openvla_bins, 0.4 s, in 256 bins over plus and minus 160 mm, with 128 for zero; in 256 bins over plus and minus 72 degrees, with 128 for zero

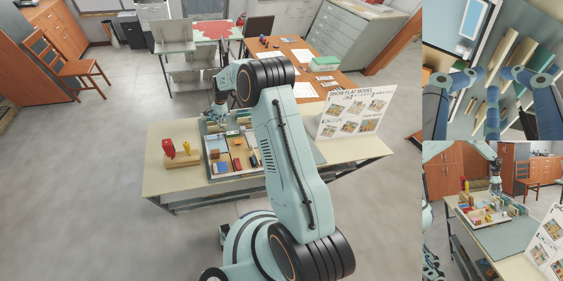R 45 -114 864, 0 57 82, -9 -82 57, 26, tips 0 -21 146, 18 10 146, -18 11 146. Base. Camera 774, 0 -56 -83

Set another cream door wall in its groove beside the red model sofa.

121 129 143 128 124 121 46 128 128 128 128 128 128 128 128 128 128 128 128
